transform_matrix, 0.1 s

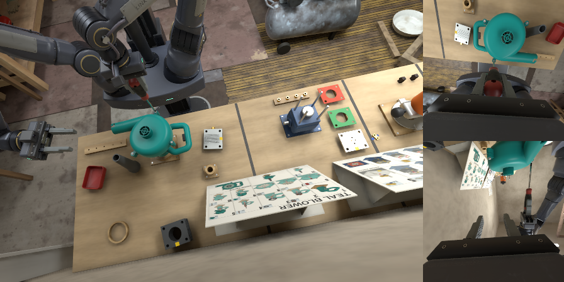R 405 -196 336, 18 98 -7, -98 18 -1, 45. L 279 31 343, 0 0 -100, 2 -100 0, 32. Base. Camera 714 242 888, -36 -3 -93, 19 98 -10
right matrix: -0.004 -0.983 0.181 0.405 -0.068 0.181 0.981 -0.196 -0.998 -0.008 -0.068 0.336; gripper: 0.045
left matrix: 1.000 0.017 0.004 0.279 0.017 -1.000 -0.001 0.031 0.004 0.001 -1.000 0.343; gripper: 0.032
base: 0.000 0.000 0.000

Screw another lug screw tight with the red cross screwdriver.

left matrix: 0.883 -0.469 0.004 0.280 -0.469 -0.883 -0.003 0.031 0.006 0.001 -1.000 0.341; gripper: 0.022
